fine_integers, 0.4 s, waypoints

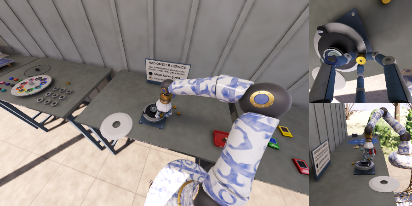R 434 251 88, 5 10 -99, -82 -56 -10, 30, tips 0 -23 147, 20 12 147, -20 11 147. Base. Head 17 48. Camera 15 174 673, 64 19 -74, 29 -96 0
43398,25081,8839,-26794,14090,-33,3019,0,-2306,14669,1991,1194,14678,-2004,1130,14680,0,0,0,2892,8393

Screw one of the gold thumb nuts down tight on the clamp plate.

43454,25033,8787,-25613,16146,21,1908,0,-1806,14669,1492,894,14678,-1504,830,14680,0,2,2,2872,8391
